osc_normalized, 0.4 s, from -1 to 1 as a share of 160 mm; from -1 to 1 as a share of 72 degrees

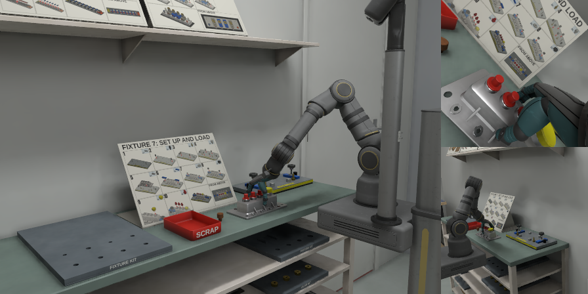R 371 278 35, 0 0 -100, 100 1 0, 57, tips 13 5 104, 18 75 105, 4 73 105. Base. Camera -618 1314 463, 75 -65 -16, -66 -75 -1

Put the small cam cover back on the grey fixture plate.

[0.000, 0.000, 0.000, 0.000, 0.000, 0.000, 0.14, 0.017, 0.226, -0.057, -0.002, -0.159, -0.024, 0.000, -0.071, -0.013, 0.000, 0.000, 0.000]
